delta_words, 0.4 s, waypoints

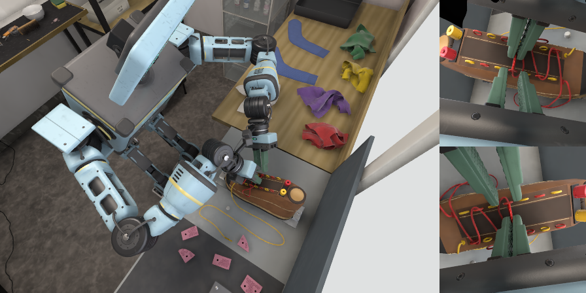R 96 728 277, 60 79 -10, 69 -58 -43, 3. L 116 722 320, 9 65 -75, -69 59 43, 17. Base. Camera 876, -4 87 49, 100 4 0

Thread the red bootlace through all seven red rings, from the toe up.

R left 13 up 10 near 18 tipaway 0 close 3 L left 11 up 3 near 23 tipnear 2 cw 2 tipleft 1 B500500500
